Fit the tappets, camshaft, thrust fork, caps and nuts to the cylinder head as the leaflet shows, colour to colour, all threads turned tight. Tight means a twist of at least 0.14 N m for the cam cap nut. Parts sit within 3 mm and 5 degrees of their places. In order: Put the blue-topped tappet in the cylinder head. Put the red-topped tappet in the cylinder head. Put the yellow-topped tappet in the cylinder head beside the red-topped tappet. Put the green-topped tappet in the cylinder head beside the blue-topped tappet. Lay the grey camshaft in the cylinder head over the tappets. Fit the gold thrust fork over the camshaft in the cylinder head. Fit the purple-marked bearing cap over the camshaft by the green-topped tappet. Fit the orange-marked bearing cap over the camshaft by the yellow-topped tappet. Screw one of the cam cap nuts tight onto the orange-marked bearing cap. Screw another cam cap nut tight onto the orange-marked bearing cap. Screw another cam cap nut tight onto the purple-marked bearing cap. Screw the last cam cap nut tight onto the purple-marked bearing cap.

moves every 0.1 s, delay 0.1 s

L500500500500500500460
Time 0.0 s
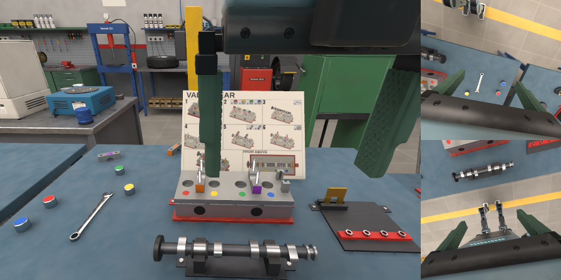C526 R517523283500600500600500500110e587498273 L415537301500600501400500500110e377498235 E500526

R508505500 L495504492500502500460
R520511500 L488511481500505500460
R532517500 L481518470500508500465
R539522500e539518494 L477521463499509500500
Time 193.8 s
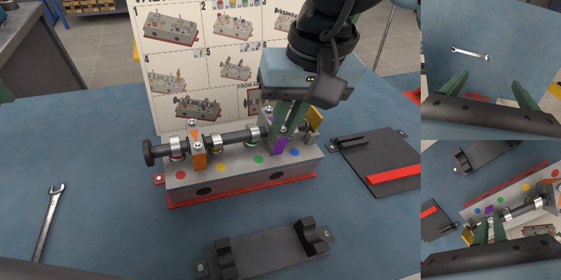C552 R531564307500600501400500501013e600505272 L425551297500600500477500597096e364528262 E508551

R501501498499560500500
R501501499499560499500
R501501499499560499500
R501501499500559500500e492483492
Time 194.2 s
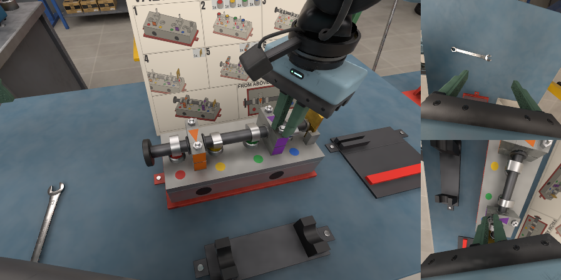C552 R531564307499600500438499579013e598498269 L425551297500600500477500597096e364528263 E508551

R501501499500542500500
R501501499499519500500
hold
hold
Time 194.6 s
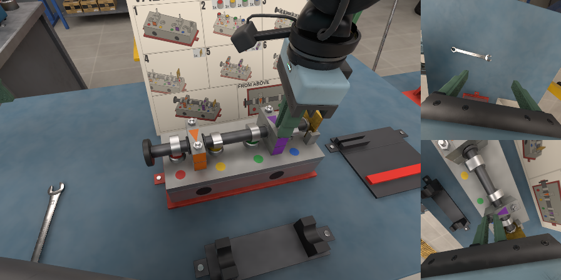C552 R531564307500600500504500600013e596493267 L425551297500600500477500597096e364528263 E508551

R501501499500481499510e507514507
R501501499500462499509e511525512
R500501499500449500500e512531514
R500500500500443500500
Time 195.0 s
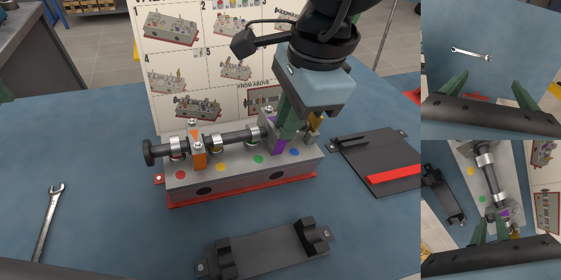C552 R532564307500600500480500598021e598499270 L425551297500600500477500597096e364528263 E508551

R499500500500441500500
R499500500500440500500
R500500501500440500500
R500500501500440500500e501510504
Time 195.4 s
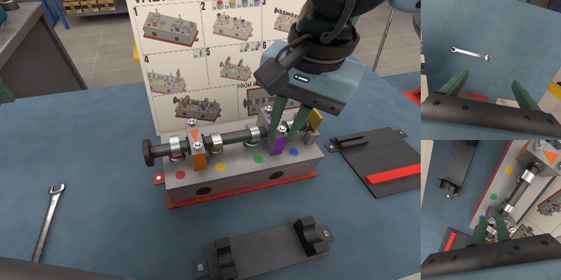C552 R531564307500600500412500548022e601508274 L425551297500600500477500597096e364528263 E508551

R500500500500440500500
R500499499500440500500
R500500500500443500500e501506502
R500500500500446500500
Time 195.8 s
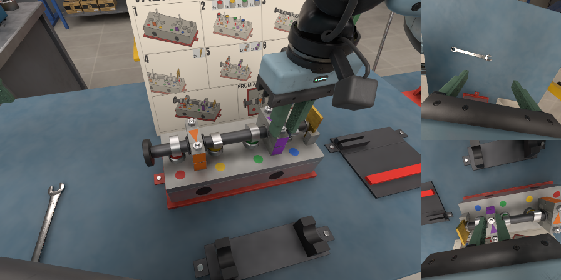C552 R532564307500600500408500462022e602513275 L425551297500600500477500597096e364528263 E508551

R499500500500445500500
R500500500500442500500e500508503
R500500500501441500500
R500500500501440500500
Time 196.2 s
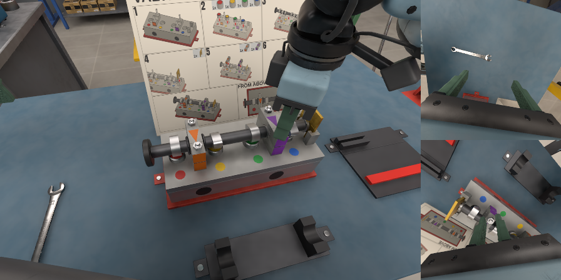C552 R532564307500600500466500406022e602516276 L425551297500600500477500597096e364528263 E508551

R500501500500440500500
R500500500500440500500e499508503
R500500500500440500500
R500500500500440499500
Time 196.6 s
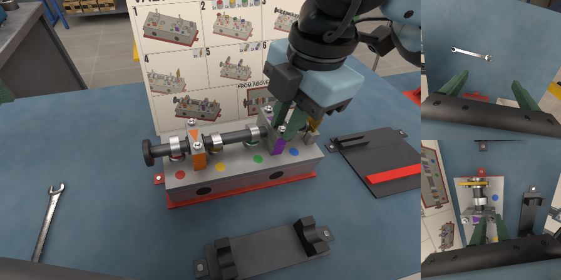C552 R532564307500600500551500414022e602521278 L425551297500600500477500597096e364528262 E508551

R500500500500440499500
R499500500500440500500e500508502
R500500500500440500500
R500500500500440500500
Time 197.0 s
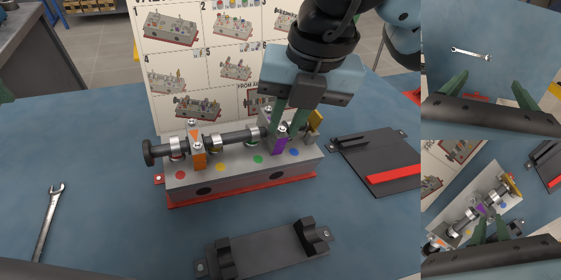C552 R532564307500600500599500486022e601525279 L425551297500600500477500597096e364528262 E508551

R500500500500457500500
R500500500500481500500
hold
R500500500
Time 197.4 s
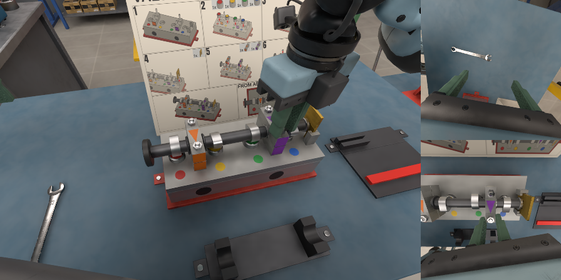C552 R532564307500600500589500546022e601528280 L425551297500600500477500597096e364528262 E508551

R500500500500501500479
R500500500500513500500e502495498
R500500500500531500500
R500500500500546500500e503481494
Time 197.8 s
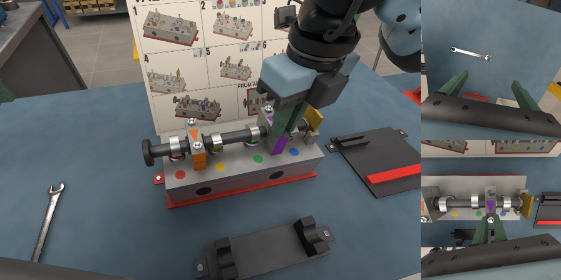C552 R532564307500600500590500544014e601527280 L425551297500600500477500597096e364528263 E508551

R500500500500555500500
R501500500500559500500e501484495
R501500500500560500500
R501501500500560500500e500488496
